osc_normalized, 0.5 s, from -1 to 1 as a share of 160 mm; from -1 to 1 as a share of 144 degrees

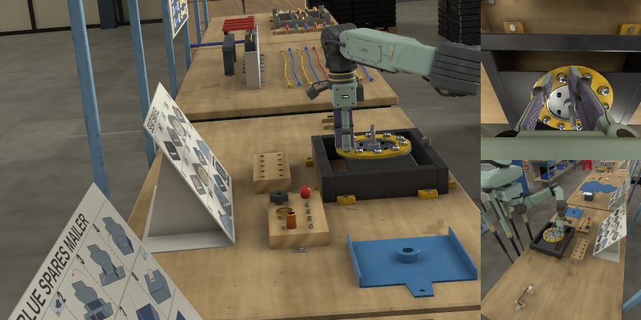R 669 -69 96, 0 0 -100, 0 -100 0, 28. Base. Camera 856 1699 614, 4 -96 -29, -100 -1 -9

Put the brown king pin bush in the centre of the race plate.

[0.105, 0.247, 0.291, 0.000, 0.000, 0.000, 0.43, 0.000, 0.000, 0.000]
